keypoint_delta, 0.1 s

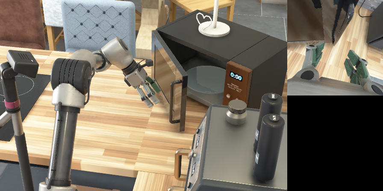R 37 1071 1581, 58 81 -6, -10 -1 -100, 71. Camera 1249, 0 56 83, 100 0 0

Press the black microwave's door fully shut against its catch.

R504507499499499490501500512
